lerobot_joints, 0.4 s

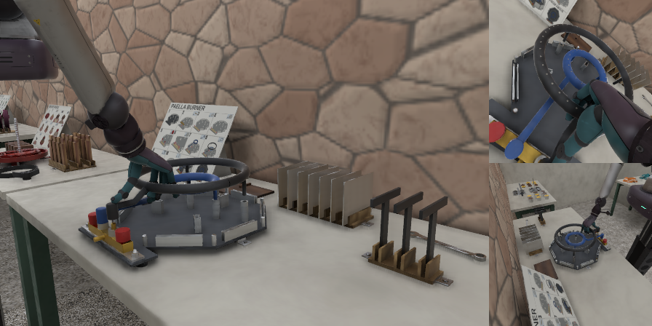R joints 85 82 29 115 -36 -4 -65, 311 -147 917, -10 6 -99, 89 44 -7, 62, tips 15 -38 105, 20 33 104, 5 46 118, -10 34 99, -28 94 108. Torso joints 961. Base. Camera 157 -1024 1189, 41 89 -22, 91 -42 -2
{"j1.pos": 84.6, "j2.pos": 82.0, "j3.pos": 29.2, "j4.pos": 115.3, "j5.pos": -35.8, "j6.pos": -3.6, "j7.pos": -65.4, "grip.pos": 65, "thumb_x.pos": 15.3, "thumb_y.pos": -37.5, "thumb_z.pos": 104.6, "index_x.pos": 19.7, "index_y.pos": 33.0, "index_z.pos": 104.4, "middle_x.pos": 4.6, "middle_y.pos": 46.1, "middle_z.pos": 118.0, "ring_x.pos": -10.0, "ring_y.pos": 34.0, "ring_z.pos": 99.0, "little_x.pos": -27.7, "little_y.pos": 93.8, "little_z.pos": 107.5, "t1.pos": 961.1, "forward.pos": 0.0, "left.pos": 0.0, "turn_left.pos": 0.0}

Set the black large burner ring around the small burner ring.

{"j1.pos": 87.5, "j2.pos": 84.1, "j3.pos": 30.7, "j4.pos": 114.4, "j5.pos": -37.4, "j6.pos": -1.8, "j7.pos": -66.5, "grip.pos": 49, "thumb_x.pos": 14.7, "thumb_y.pos": -36.2, "thumb_z.pos": 105.8, "index_x.pos": 19.7, "index_y.pos": 27.2, "index_z.pos": 98.2, "middle_x.pos": 4.9, "middle_y.pos": 46.0, "middle_z.pos": 117.9, "ring_x.pos": -9.9, "ring_y.pos": 33.6, "ring_z.pos": 98.3, "little_x.pos": -28.2, "little_y.pos": 96.1, "little_z.pos": 106.9, "t1.pos": 961.3, "forward.pos": 0.0, "left.pos": 0.0, "turn_left.pos": 0.0}
